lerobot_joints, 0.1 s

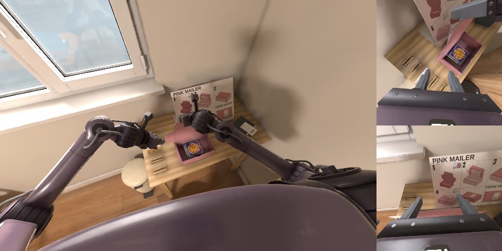R joints 10 36 -35 120 -8 -64 52, 540 -120 276, 76 9 -65, 12 -99 0, 87. L joints 32 35 -43 112 -74 -42 82, 462 46 234, 34 -37 -87, -74 -67 0, 45. Torso joints 852. Base. Head -14 55. Camera 125 -18 792, 56 -14 -82, -24 -97 0
{"right_j1.pos": 10.0, "right_j2.pos": 36.0, "right_j3.pos": -35.1, "right_j4.pos": 120.2, "right_j5.pos": -8.4, "right_j6.pos": -64.4, "right_j7.pos": 51.9, "right_grip.pos": 79, "left_j1.pos": 31.7, "left_j2.pos": 34.6, "left_j3.pos": -42.9, "left_j4.pos": 112.2, "left_j5.pos": -74.1, "left_j6.pos": -41.9, "left_j7.pos": 81.6, "left_grip.pos": 41, "t1.pos": 851.8, "forward.pos": 0.0, "left.pos": 0.0, "turn_left.pos": 0.0, "pan.pos": -14.1, "tilt.pos": 54.8}

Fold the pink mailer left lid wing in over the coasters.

{"right_j1.pos": 10.0, "right_j2.pos": 36.0, "right_j3.pos": -35.1, "right_j4.pos": 120.1, "right_j5.pos": -8.4, "right_j6.pos": -64.4, "right_j7.pos": 51.9, "right_grip.pos": 79, "left_j1.pos": 32.2, "left_j2.pos": 34.8, "left_j3.pos": -43.4, "left_j4.pos": 111.6, "left_j5.pos": -73.7, "left_j6.pos": -40.9, "left_j7.pos": 80.5, "left_grip.pos": 41, "t1.pos": 851.8, "forward.pos": -0.1, "left.pos": 0.2, "turn_left.pos": 0.0, "pan.pos": -14.0, "tilt.pos": 54.8}
